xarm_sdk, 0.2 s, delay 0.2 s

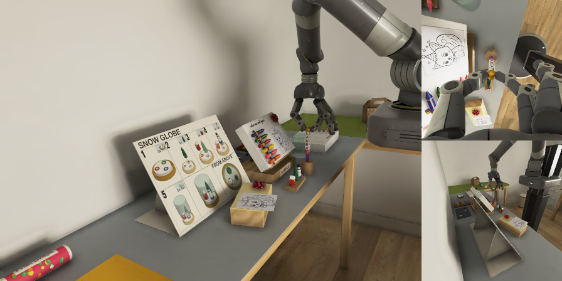R 422 -145 195, 0 0 -100, -100 -7 0, 13, tips 0 -20 175, 30 95 176, 0 16 177, -30 95 176. Camera 4 1113 518, 56 -79 -27, -82 -56 -6
arm.set_servo_cartesian([422.4, -145.3, 194.7, -180.0, -0.2, -86.1])
arm.set_gripper_position(70)
arm.move_thumb(0.0, -19.8, 174.9)
arm.move_index(30.3, 94.5, 176.0)
arm.move_middle(0.0, 16.1, 177.1)
arm.move_ring(-30.3, 94.9, 176.0)

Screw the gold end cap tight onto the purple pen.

arm.set_servo_cartesian([422.6, -144.8, 194.2, -180.0, -0.3, -111.7])
arm.set_gripper_position(0)
arm.move_thumb(0.0, 3.5, 164.4)
arm.move_index(30.3, 94.1, 176.2)
arm.move_middle(0.0, -20.4, 157.5)
arm.move_ring(-30.3, 94.5, 176.1)
